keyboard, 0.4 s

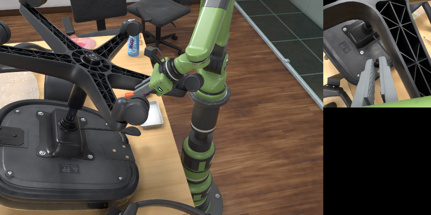R -62 600 676, -72 68 12, 15 -1 99, 11. Camera 957, 2 70 72, 100 -3 0

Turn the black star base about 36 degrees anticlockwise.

> f5 w23 i1 q3 l3 x11
